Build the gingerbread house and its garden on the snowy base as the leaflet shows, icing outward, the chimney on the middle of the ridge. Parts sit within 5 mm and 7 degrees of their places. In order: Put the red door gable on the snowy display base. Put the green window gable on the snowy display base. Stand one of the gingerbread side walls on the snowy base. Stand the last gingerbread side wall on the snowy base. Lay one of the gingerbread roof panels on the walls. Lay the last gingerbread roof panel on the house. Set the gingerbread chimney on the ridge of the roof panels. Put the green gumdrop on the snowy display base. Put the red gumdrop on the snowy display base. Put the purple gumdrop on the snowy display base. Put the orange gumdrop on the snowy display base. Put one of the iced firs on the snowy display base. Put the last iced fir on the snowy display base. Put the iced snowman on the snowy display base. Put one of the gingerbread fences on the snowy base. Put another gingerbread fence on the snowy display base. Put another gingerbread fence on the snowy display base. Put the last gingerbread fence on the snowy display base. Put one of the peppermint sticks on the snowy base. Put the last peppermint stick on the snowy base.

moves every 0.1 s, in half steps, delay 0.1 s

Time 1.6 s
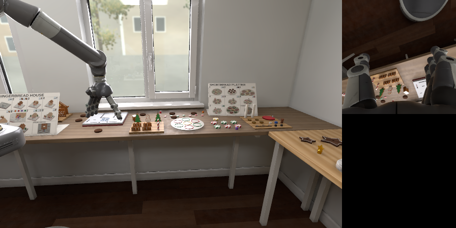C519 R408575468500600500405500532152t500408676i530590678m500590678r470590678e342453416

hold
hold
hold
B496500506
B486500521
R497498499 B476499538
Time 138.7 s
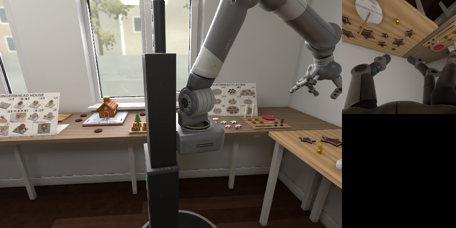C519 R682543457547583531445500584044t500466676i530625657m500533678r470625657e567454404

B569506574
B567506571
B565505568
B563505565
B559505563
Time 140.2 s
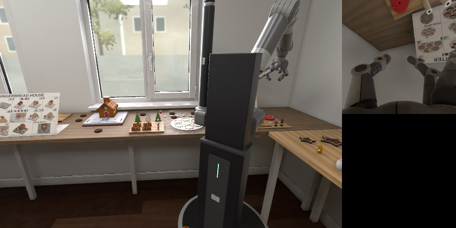C519 R697544585521583551408500538044t500466676i530625657m500533678r470625657e629454472

hold
hold
hold
hold
hold
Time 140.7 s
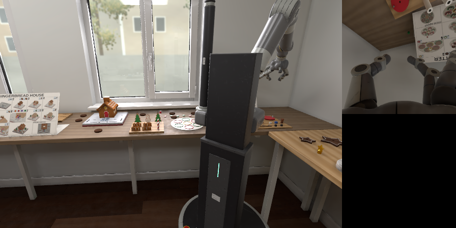C519 R697543585521583552408500538044t500466676i530625657m500533678r470625657e629454472

R500500500
hold
hold
hold
R501502504501504504500t500504500m500495500
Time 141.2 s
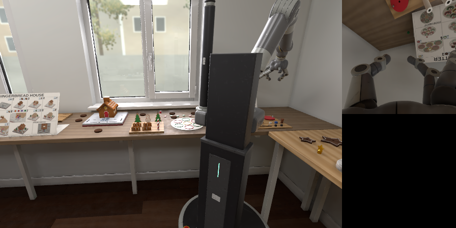C519 R697543585521583552408500538044t500466676i530625657m500533678r470625657e629454472

R500504510502508509500
R501506520501514514500t500504500
R501510530502520522500t500504500m500495500
R503516539502526529500t500504500
R505522545503530533500t500504500m500496500
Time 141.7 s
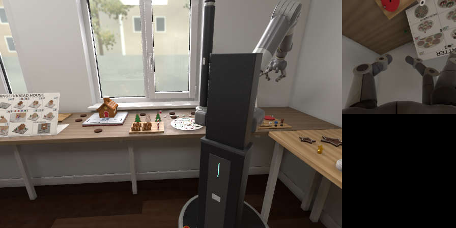C519 R697546592514585550416483552031t500471675i530625657m500525678r470625657e636457478

R504530550503534536500t500502500i500499501m500496499r500499501
R504536553500538538500t500502500i500500499m500499500r500500501
R505544557498542540500i500499500m500497499r500499501
R505550560497544541500i500501499m500501501r500499500
R505556560497544541500t500502500i500500501m500497500
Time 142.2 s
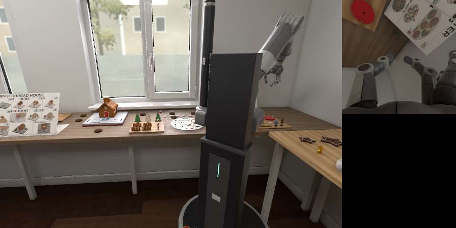C519 R698556605501588547449460576025t500474675i530624657m500522677r470623658e647465489

R505562557495544542500t500500501i500501500m500501501r500504496
R505566555493544542500r500503497
R506570552491544540500t500499500r500503497
R503574549490546539500r500503497
R502576544487544538500m500501500r500503497
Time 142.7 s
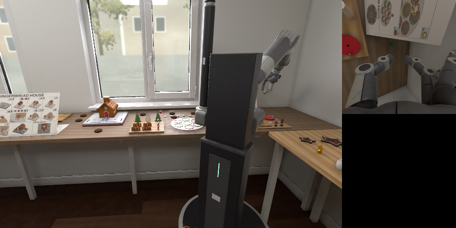C519 R699574621485589543504457590025t500474676i530624658m500523678r470619662e659483508

R501576540486542537500r500503497
R500576536485542535500r500503497
R500572528485538532500r500503497
R499568521484534528500r500504496
R500564516484532525500
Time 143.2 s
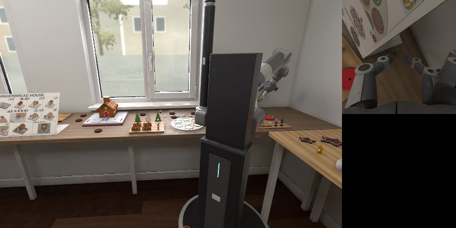C519 R698597631469587537554484583026t500474676i530624658m500524678r470615665e665509528

R499560511486526521500r500506495
R498556507491520515500
R498552504495514509500
R498538501497508505500r500505496
R500524500r500505496
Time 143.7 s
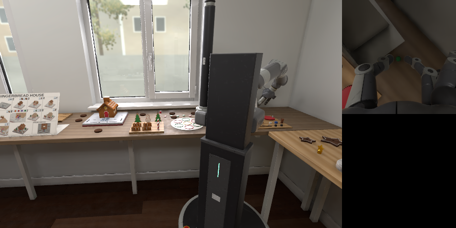C519 R698611633463586535569500573026t500474676i530624658m500524678r470618663e666522533

R500512500r500505496
Rr500504496
hold
hold
R500504500
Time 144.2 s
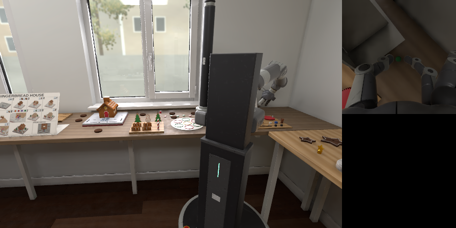C519 R698613633463586535569500572026t500474676i530624658m500524678r470624657e666524534

R500512500
R498520501
R498526501
R500526500
R502524499
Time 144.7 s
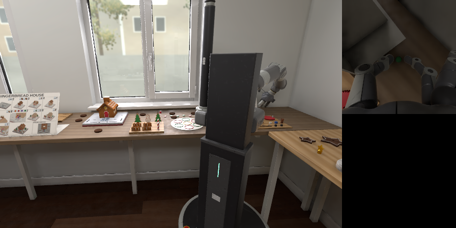C519 R698619633463586535569500572026t500474676i530624658m500524678r470624657e666527534

R500518500
R500512500
hold
R500504500500500500500
Rt500503501m500495500
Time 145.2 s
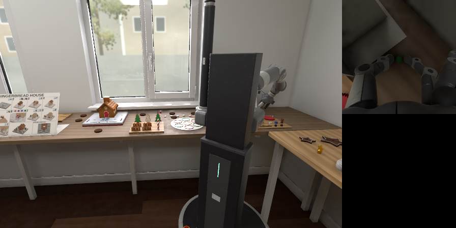C519 R697621633463586535569500572026t500474675i530624658m500524678r470624657e666529535

Rt500504501
Rt500504500m500494500
Rt500506500m500494500
Rt500506500m500494500
Rt500506500m500494500
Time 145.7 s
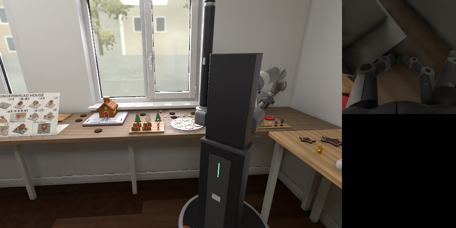C519 R697621633463586535569500572014t500478676i530624658m500516679r470624657e666529535

Rt500502499m500498499
R503506500t500504498i500499501m500495497r500497502
Ri500497503r500494505
Ri500495504m500495498r500494505
Ri500495504r500495504
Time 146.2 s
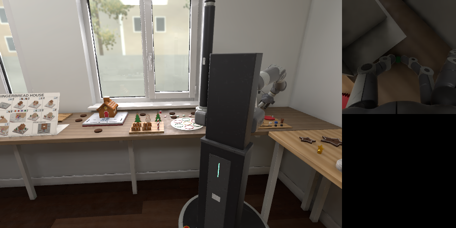C519 R697621633463586535569500572012t500479676i530621661m500514678r470619661e666530535

Ri500496503r500494504
Ri500495504m500495499r500494504
hold
R500500500i500496503r500498502
R502494499i500498501r500498502
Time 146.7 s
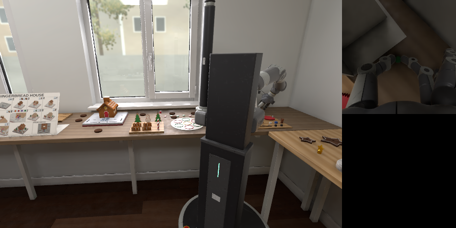C519 R697621633463586535569500572012t500479676i530614666m500514678r470613665e666529535

R502480499
R503464498500504500500t500504499i500498501r500498502
R505450491496510501500
R509440483492518499500
R513430474489528499500
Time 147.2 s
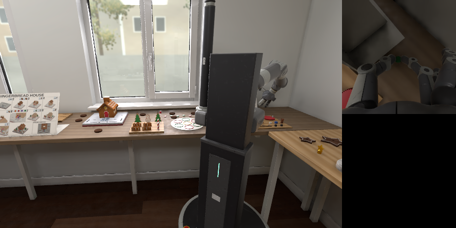C519 R699612632465587536573502568012t500479676i530611667m500514678r470611668e666523533

R512424464486534498500
R509418457486538498500
R499414457486542498500e463396463
R486412460486544498500
R470412465488544497500
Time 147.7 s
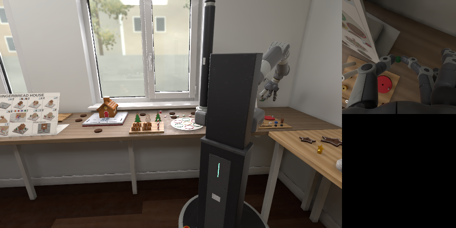C519 R700588620481592535594507532012t500479676i530611667m500514678r470611668e657490523

R452418475488544497500
R438424483489544496500
R425434496492544496500
R415442506493544498500
R412450514493542498500
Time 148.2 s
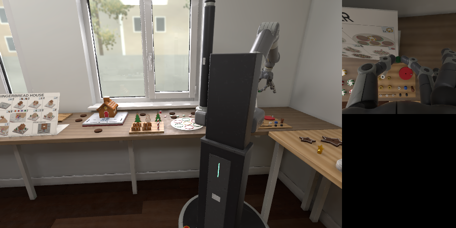C519 R685569616498594533600505492012t500479676i530611667m500514678r470611668e637470518

R409456521495540497500
R408462525498540494500
R404464528499540496500
R409466527499540496500
R416468523501540494500
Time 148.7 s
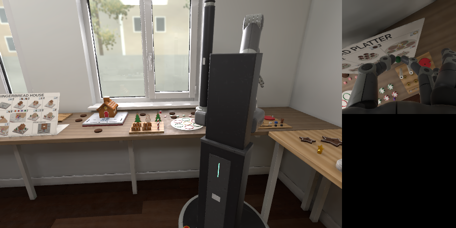C519 R660558622513595529589502454012t500479676i530611667m500514678r470611668e614461517

R430472518503538495500
R443474512503532495500
R462482507502522496500
R478490505502514499500
R491496502500508500500
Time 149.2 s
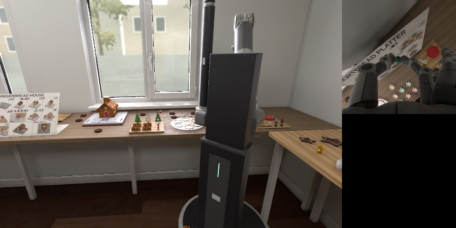C519 R645551625525593526571500430012t500479676i530611667m500514678r470611668e601458517

hold
R500500500
hold
B499500499
B494500495
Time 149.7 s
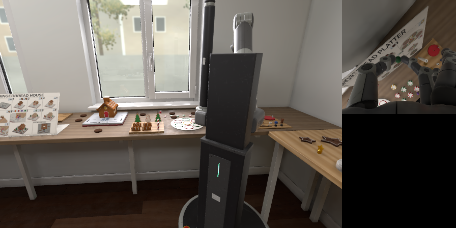C519 R644551626526593525570500428012t500479676i530611667m500514678r470611668e600458517

B483500487
B471500482
B461500480
R496498498 B453500473
R501500499 B446500466
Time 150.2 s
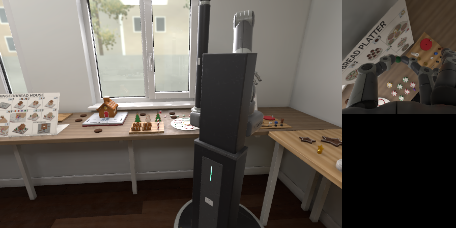C519 R650551608528593522562500422012t500479676i530611667m500514678r470611668e597458507

B440501459
B437501454
R500498497 B437501454
B440501454
B444500455
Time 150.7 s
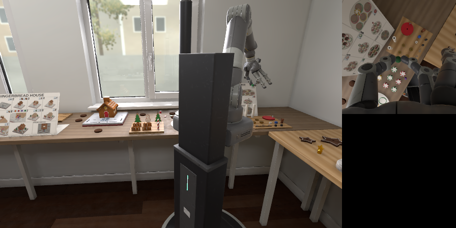C519 R652550566532593516546500411012t500479676i530611667m500514678r470611668e577458475

R502502501 B449500459
B457500464
B467499471
R503502504 B478499480
Rm500494497r500500499 B490499488
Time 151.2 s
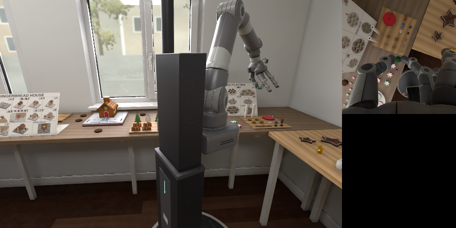C519 R648550542534593513535500406012t500479676i530611667m500514678r470611668e564458460

R501502503 B495499499
B490499510
B479498521
R491494500 B469498532
B461497539
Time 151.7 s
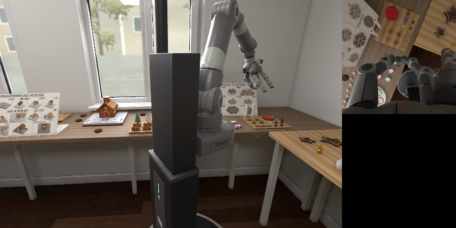C519 R632551545532594515541500409012t500479676i530611667m500514678r470611667e553458459

B453497547
R498500499 B446496554
B441496561
R496498499 B437496564
B435495567
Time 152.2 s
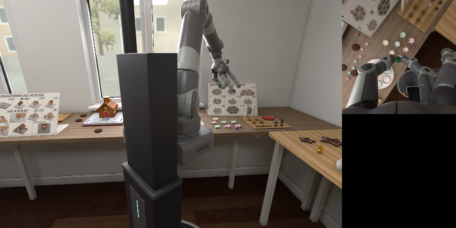C519 R581551549529593520558500418012t500479676i530611667m500514678r470611667e525458451

B434495569
B435495567
B437496565
B441496561
B446496556
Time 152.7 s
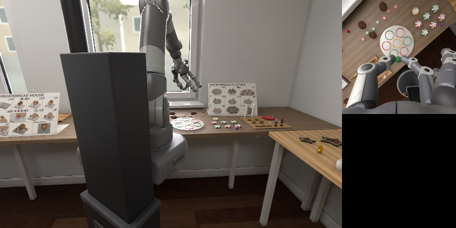C519 R513551539523593527577500437012t500479676i530611667m500514678r470611667e486458429

B453497548
B461498537
B469498529
R505502502 B478499519
B489499507
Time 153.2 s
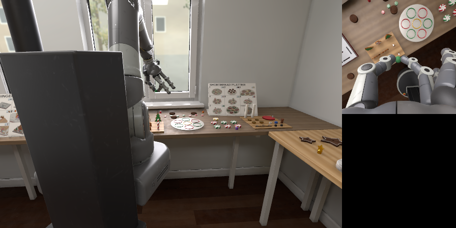C519 R471550522518593531587500451012t500479676i530611667m500514678r470611667e461458406

R508502503 B499499504
R506502504 B508499514
B517500532
R494500500 B525501550
R494502502500498500500 B532502563
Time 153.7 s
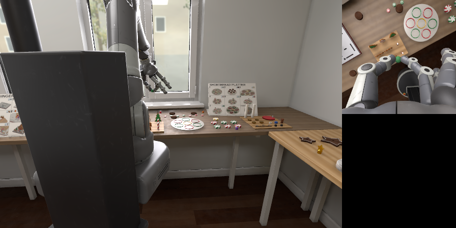C519 R465550526516593532590500456012t500479676i530611667m500514678r470611667e460458408

B537502571
B540503575
B541503577
B539503573
B535503566
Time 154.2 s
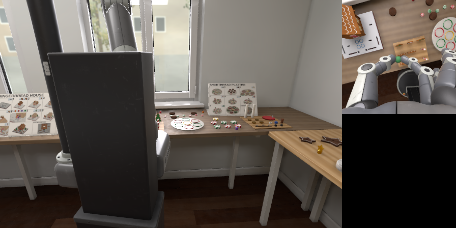C519 R421551543506593535599500483012t500479676i530611667m500514678r470611667e449458429

B530503556
B523502541
R502498500 B514501524
hold
R506498498
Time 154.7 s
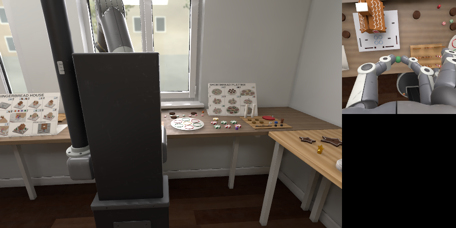C519 R399551546501593536600500496012t500479676i530611667m500514678r470611667e441458436

hold
hold
R500500500500502500500
hold
hold
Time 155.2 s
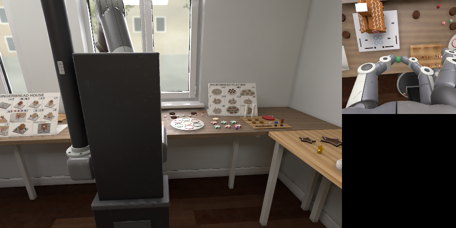C519 R400551545502593536600500495012t500479676i530611667m500514678r470611667e442458436

hold
hold
R492512503
R481528507500498500500
R467550514
R457566519500496500500
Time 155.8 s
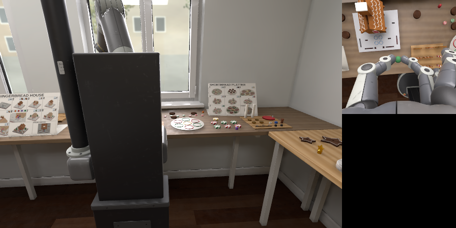C519 R398555547501593536600500496012t500479676i530611667m500514678r470611667e439461439

R450580522500494500500
R446586520
R444586520502496500500
R444586520502494500500
R444586520502494502500
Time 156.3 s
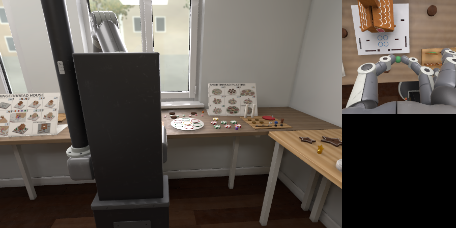C519 R385575552501594535600499499012t500479676i530611667m500514678r470611667e429471449

R446586522502494502500
R452582529
R459576535502496502500
R473566542
R485554545
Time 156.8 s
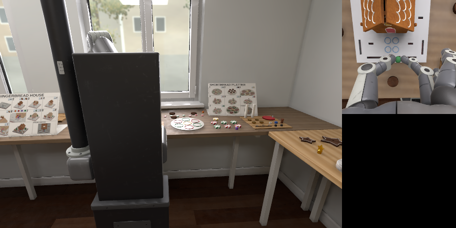C519 R370601560499594535600500504012t500479676i530611667m500514678r470611667e416492463

R493542542
R498534532
R501522520
R499512512
hold
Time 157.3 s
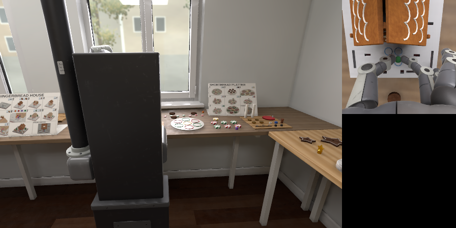C519 R369610569499593536600500504012t500479676i530611667m500514678r470611667e415501468

hold
hold
R500502504
R501504510500498500500
R501508516
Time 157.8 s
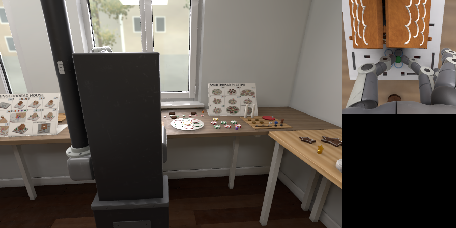C519 R368611570498593536600500504012t500479676i530611667m500514678r470611667e415502469

R501508518
R499508516500500498500
R499510510
R500508504
R502506502
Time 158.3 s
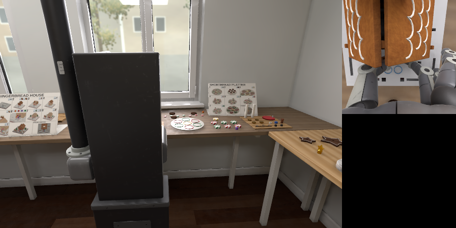C519 R368614574499593536600499505012t500479676i530611667m500514678r470611667e415508472

hold
hold
R500500502
R500500504
R502502504
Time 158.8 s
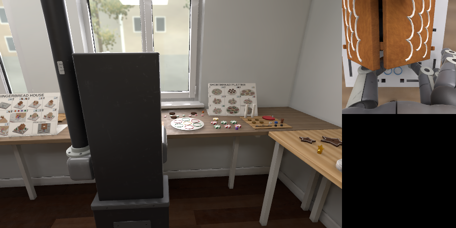C519 R368614574499593536600499505012t500479676i530611667m500514678r470611667e415509472

hold
hold
Rt500502499m500497499
Rt500501500m500500501
Rt500499500m500502500
Rt500497500m500503500
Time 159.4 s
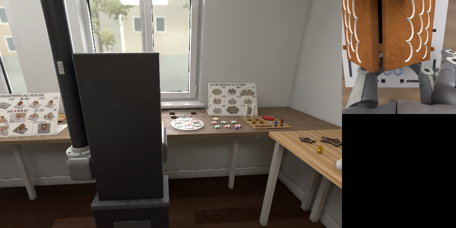C519 R368614575499593536600499505014t500479676i530611667m500516679r470611667e415509472

Rm500502499
hold
Rt500498500
hold
hold
Rt500499500
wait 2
R500496500
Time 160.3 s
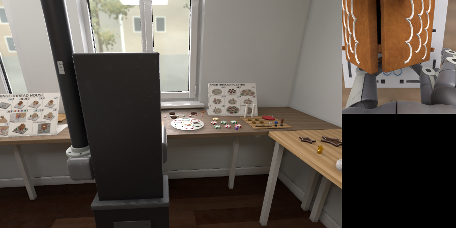C519 R368614575499593536600499505019t500475676i530611667m500518678r470611667e415509472

R500492498t500501500i500502499m500502500r500502499
R500484496t500502500i500507495r500507495
R501476492i500510493r500509493
R501468486i500509493r500509493
R502462478t500501500i500506495
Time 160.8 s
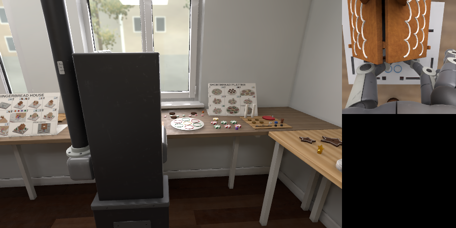C519 R368610573499593536600499505019t500477676i530619662m500519678r470618662e415506471

R505458464i500504497r500504497e514448479
R509456457r500503498e516440471
R524456452498502500500i500501499
R540456451498504500500t500496500i500501499m500505500
R556454454498506500500i500502498
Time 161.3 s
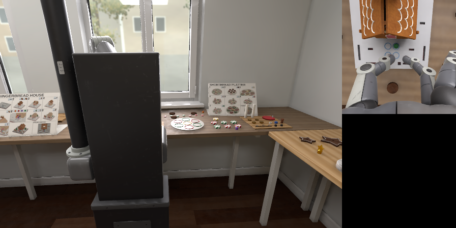C519 R374597561499593536600500504020t500477676i530623659m500520678r470625657e420487461

R567454457498506500500
R575456459498508500500t500498500
R575458461498508498500i500503497
R571460461498506498500
R565464465498506498500
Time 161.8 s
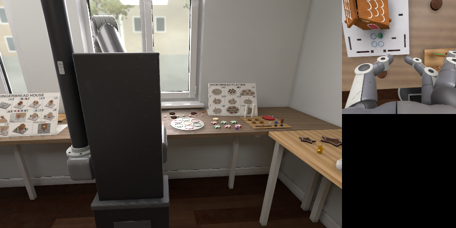C519 R393585550501593536600500498028t500473676i530623659m500524678r470625657e431470449

R550474476
R531484484498502500500
R515494493
R504498498500502498500
hold
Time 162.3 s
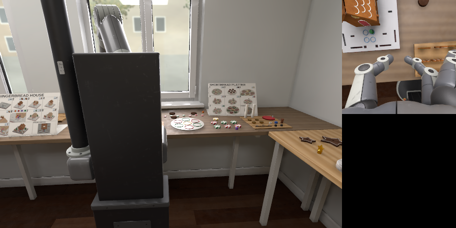C519 R401581546502593536600500495028t500473676i530622659m500524678r470625657e435465444

hold
hold
hold
B503500500
B512500501
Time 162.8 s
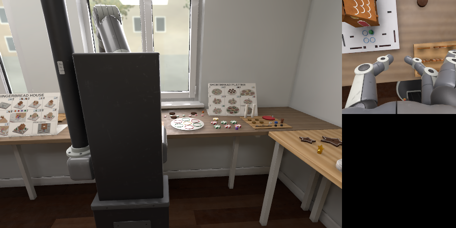C519 R401581546502593536600499495028t500473676i530622659m500524678r470625657e435465445

B524500501
B536500496
B546499494
B554499496
B559499499
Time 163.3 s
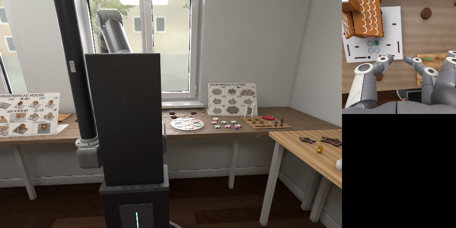C519 R396581563502593536600499497028t500473676i530622659m500524678r470625657e432465459

B561499500
B560498501
B557498502
B551498504
B543499504
